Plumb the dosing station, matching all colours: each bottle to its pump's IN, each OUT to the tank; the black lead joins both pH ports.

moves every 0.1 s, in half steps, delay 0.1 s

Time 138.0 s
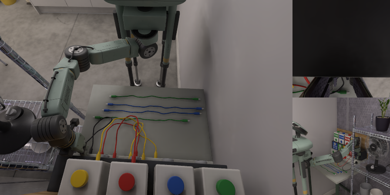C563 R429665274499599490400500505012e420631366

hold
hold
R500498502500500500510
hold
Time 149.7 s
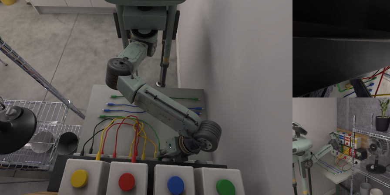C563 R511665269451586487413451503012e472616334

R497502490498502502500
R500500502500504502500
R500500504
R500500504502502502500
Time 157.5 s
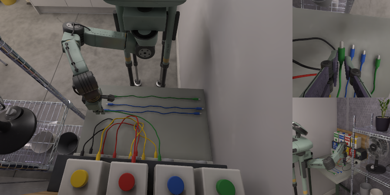C563 R439671323492600499496500600012e408629404

R552390498493474493500e516464482
R564398497491468491500e515470476
R572404496491466489500e517470472
R576404496489464491500
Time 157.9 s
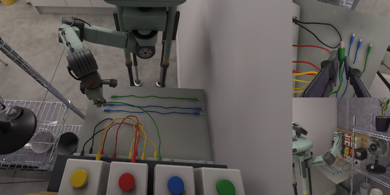C563 R449647322497600494480505598012e412620400

R576410494489466493500
R589428490491468495500
R603456487494468499500e534468446
R615490481499466506500e543466435
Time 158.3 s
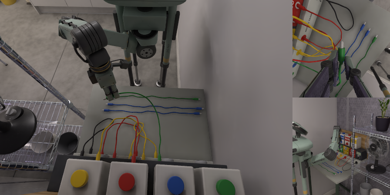C563 R469627321505599487454514588012e419611388

R614520477506468513500e552466424
R610538474510470515500e557472417
R610544472512468515500e563494398
R603548470512468515500e568514388
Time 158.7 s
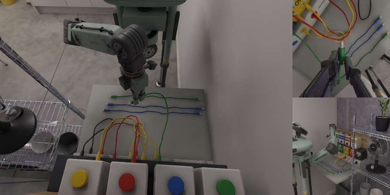C563 R491630316499600491436506577012e428606375

R603554464512468515500
R601556463509468511500
R599556463507468507500
R594562459503468506500
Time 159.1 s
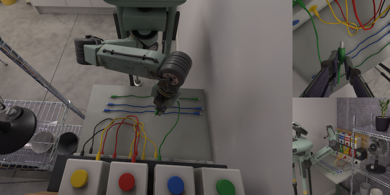C563 R515642309488599499418491557012e449609349

R590570458500468504500e570526438
R584574457500468502500e565530447
R580580455500466500500e563540449
R578582455500466500500e561544453
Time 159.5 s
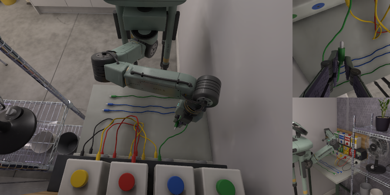C563 R534657300485599498407487535012e465616336

R577584453500468502500
R567578450498470502500
R557572447498472500500
R531546452498480500500
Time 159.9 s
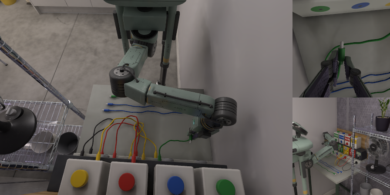C563 R549673291484599496402484515012e476623329

R512526458498486500500
R500516460e511510495
R496514460500496498500e510504497
R495508474e506504497
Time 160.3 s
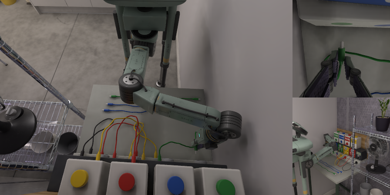C563 R553680282484598493401484504012e482628326

hold
hold
hold
R499500490
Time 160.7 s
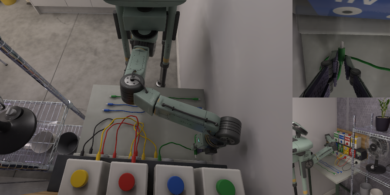C563 R552681279484599493401485503012e483629326

R500500480
R500500480
R498500484
R498500486496498500500
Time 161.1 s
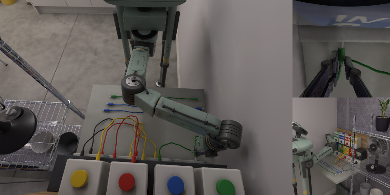C563 R552681276485599493401485503012e484630326

R500502484
R498502478494500501500
R493502471492500501500
R491502469
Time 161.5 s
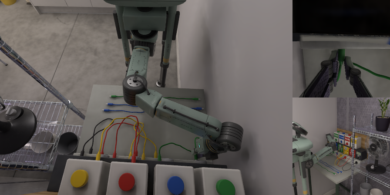C563 R552681273484598492401484503012e486630325

R490502465
R491504469
R491502475
R497502488496502500500
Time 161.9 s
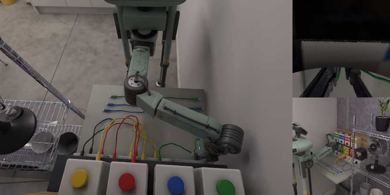C563 R552681272484598493401484502012e487631325

R500500502498502500500e496492502
R500500504e496492502
R500500504500502500500e498496502
hold
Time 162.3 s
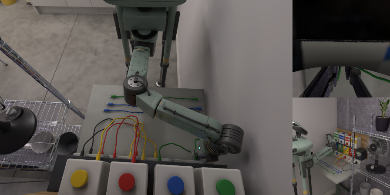C563 R552681272484598492401484503012e486630325

hold
R500500500500500500500
hold
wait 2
R500500502500500500510
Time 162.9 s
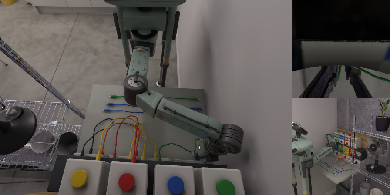C563 R552681272484598492401484503012e486630325

R500500502500500500509
hold
hold
R500498500
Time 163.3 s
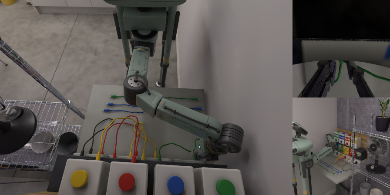C563 R552681272484598492401484503021e486630325

R503482512
R507460529502500500500
R511438541502498500500
R511426543500494500500e498458516
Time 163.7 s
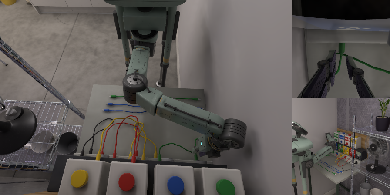C563 R553675276484598493401484503021e486628326

R510434535500486498500
R507452527500476498500
R509464529502466498500
R512462539502456496500
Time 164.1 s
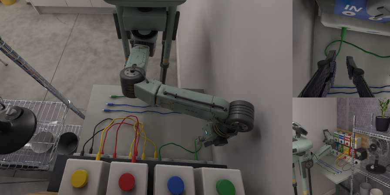C563 R555663284487599490402486490021e484621329

R511468543502456496500
R508484539502464496500e481492506
R513500545504464498500
R514510555504456496500
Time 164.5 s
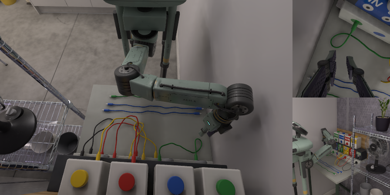C563 R557657292493599488409489461021e480619330

R514516553504458496500
R508518539502466498500
R511524541504462498500e485518496
R514530551504454496500e483524494
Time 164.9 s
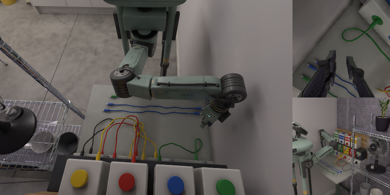C563 R560661303499599488424491435021e476622330

R511528547504458498500e485526494
R510526539504464498500e491524493
R511528541506462497500e493526493
R511532549506456497500
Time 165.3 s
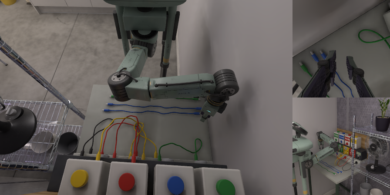C563 R563668314505600491450495413021e473628328

R511532547504456498500
R509528541504462500500
R508530537504462500500
R508538537506460499500
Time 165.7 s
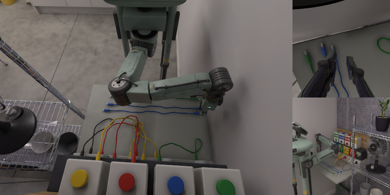C563 R565673322507600495475497403021e473634327

R507538527504468500500e501526494
R503532512502478500500
R500520502
R500508500502496500500
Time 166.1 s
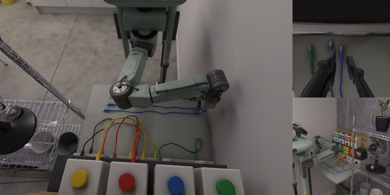C563 R566681326508600499496499400021e473639325

hold
R500500500
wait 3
R500500498
hold
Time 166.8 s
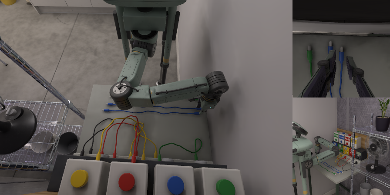C563 R566681326508600500497500400021e473640325

hold
hold
R484520500
R470542499500502500500
R472550499
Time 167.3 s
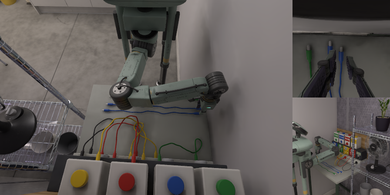C563 R564684326508600500497500400021e469643325

R484546500
R494536499e490516501
R498526500e494506501
R498514500
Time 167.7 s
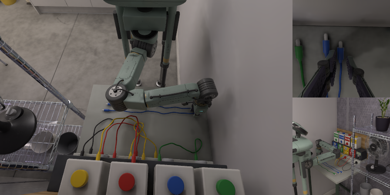C563 R561693326508600500496500400021e466647326

hold
hold
R500502500500500500479
hold
hold
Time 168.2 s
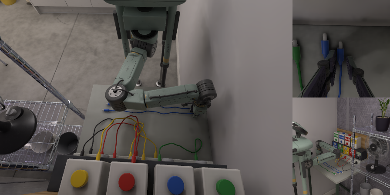C563 R561694326508600500496500400021e466647326

hold
hold
hold
hold
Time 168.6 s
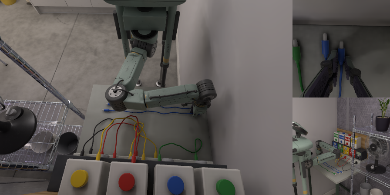C563 R561694326508600500496500400013e466647326

hold
hold
hold
R500474500500502500500
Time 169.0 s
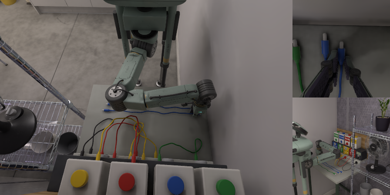C563 R561694326508600500496500400012e466647326

R500450500500506500500
R500446500500512500500
R498454498500518502500
R495444491500530500500e501458508
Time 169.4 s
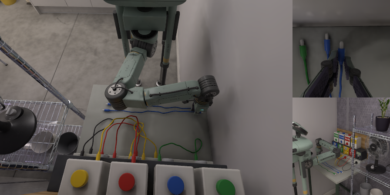C563 R560686326508600499491500400012e467644326

R490430483500540500500e495448513
R483428478500542500500
R481436472500540500500
R481448470500534500500
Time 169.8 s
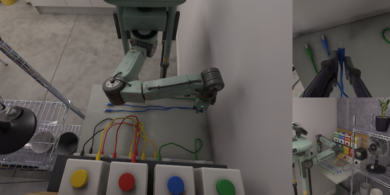C563 R558671322508600497462500407012e466632329

R481456470500530500500
R472460461500536500500
R462456448500544500500e482464520
R466470451500538500500e484474516
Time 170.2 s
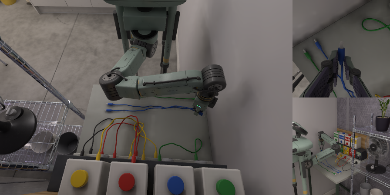C563 R552661314507600495439500420012e463627332

R471484459498530502500
R467496453498530502500
R460498444500536500500
R464498448500534500500
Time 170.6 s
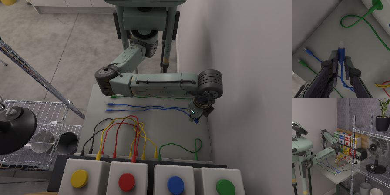C563 R545658304505600494421500438012e460625334

R471498457498528500500
R469498453498532500500e491488509
R462498444500538500500
R462498448500534500500
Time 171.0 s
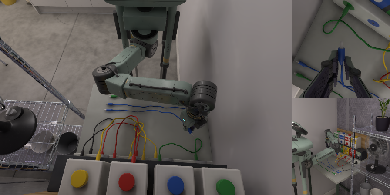C563 R539657295504600493410500456012e458624335

R469504459498528500500
R474522463498532500500
R476540460500538500500
R483552470500536500500e494512499
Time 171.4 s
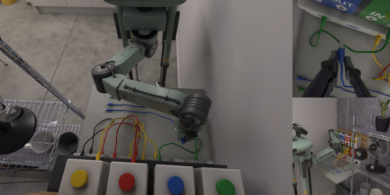C563 R531660284501600492401500483012e457625335

R492552485500530500500
R497556492498522500500
R499560494500512500500
R500562496
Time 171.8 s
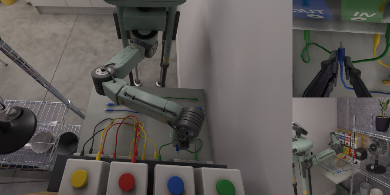C563 R529670281500600492400500502012e456628335

R502552496e494520497
R500530498
hold
R500500500
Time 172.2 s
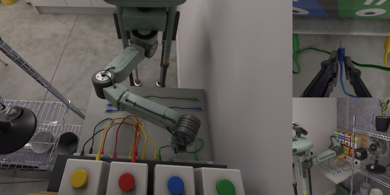C563 R529681280500600492400500504012e455632334

hold
hold
R501500490498504500500
R500500482
R500500480
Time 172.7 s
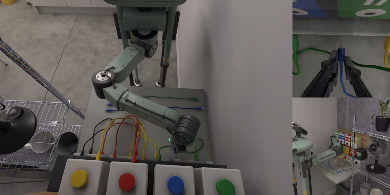C563 R529681279500600492400500504012e455632334

R500500484
R500500484498502500500
R498502484
R496502478494500501500
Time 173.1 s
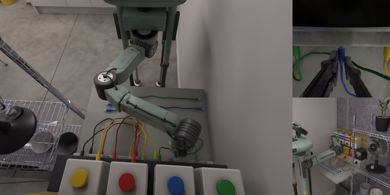C563 R530681276499600491400500506012e457633332

R493504471492500501500
R493504469
R492504465
hold
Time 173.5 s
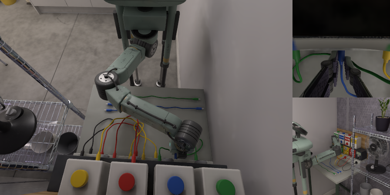C563 R529681274499600491400499505012e458633332

hold
R497500490494502499500
R500498504498502500500
R501496506500502500500
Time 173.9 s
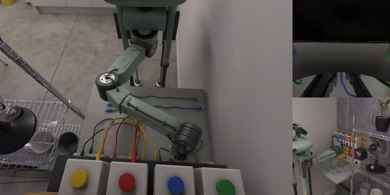C563 R529681273499600491400500505012e458634332

hold
hold
R498494504
R499492506
Re498488504
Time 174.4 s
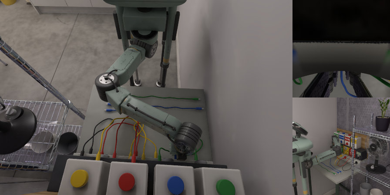C563 R529681273499600491400500506012e458634332

R499492506
R498494504
R500496500
hold
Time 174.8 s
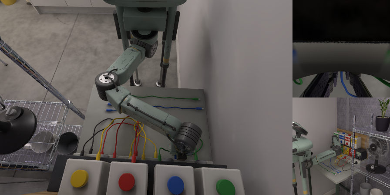C563 R529681273499600492400500506012e458633332

hold
R500500500500500500500
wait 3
R500500500500500500510
hold
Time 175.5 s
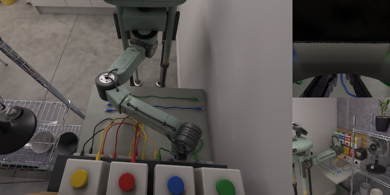C563 R529681273499600492400500506012e458633332

hold
hold
hold
R499500510
